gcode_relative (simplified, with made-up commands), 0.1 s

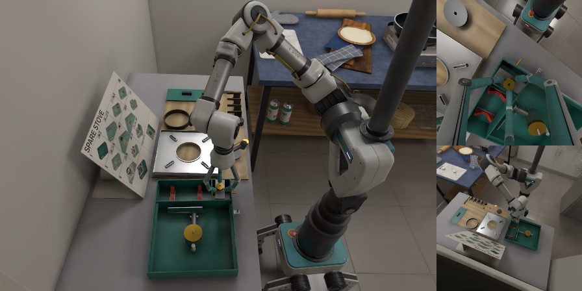R 469 -31 85, 0 0 -100, 2 100 0, 32, tips 0 -21 199, 19 12 200, -20 12 200. Base. Camera 563 550 963, -9 -66 -75, -100 9 4

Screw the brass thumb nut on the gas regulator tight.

G91 G1 X0.0 Y0.0 Z0.0 A0.0 B0.0 C12.5 S33.9
